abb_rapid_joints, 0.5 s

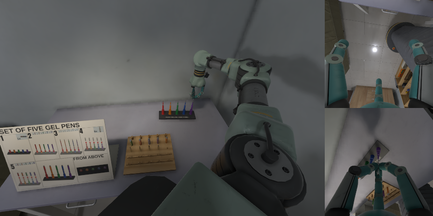R joints 92 78 -101 62 125 -98 -132, 407 -672 173, 0 0 -100, -83 56 0, 3, tips 0 -11 146, 8 4 146, -9 4 147. L joints 109 58 -81 126 -114 131 -67, 359 268 370, 0 1 -100, 0 -100 -1, 142, tips 0 82 147, 71 -41 147, -71 -41 147. Torso joints 377. Base. Head -45 42. Camera 84 -61 669, 52 -52 -67, -71 -71 0
T_ROB_R: MoveAbsJ [91.8,77.7,-101.3,62.1,124.9,-97.9,-131.7], vmax, fine, tool0;
T_ROB_R: g_MoveTo 3.0;
T_ROB_R: Set_thumb [0.0,-10.5,146.4];
T_ROB_R: Set_index [7.7,3.7,146.1];
T_ROB_R: Set_middle [-8.6,3.9,146.6];
T_ROB_L: MoveAbsJ [109.4,58.3,-81.0,126.0,-114.5,131.4,-66.8], vmax, fine, tool0;
T_ROB_L: g_MoveTo 142.1;
T_ROB_L: Set_thumb [0.0,82.0,146.6];
T_ROB_L: Set_index [71.1,-41.0,146.5];
T_ROB_L: Set_middle [-71.1,-41.0,146.5];
Set_torso [377.3];
Set_base [0.0,0.0,0.0];
Set_head [-44.9,42.1];

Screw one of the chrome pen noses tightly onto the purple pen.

T_ROB_R: MoveAbsJ [89.2,77.4,-101.3,61.9,124.3,-94.8,-135.1], vmax, fine, tool0;
T_ROB_R: g_MoveTo 0.5;
T_ROB_R: Set_thumb [0.0,4.0,138.4];
T_ROB_R: Set_index [-8.2,-5.7,135.5];
T_ROB_R: Set_middle [8.0,-8.1,134.6];
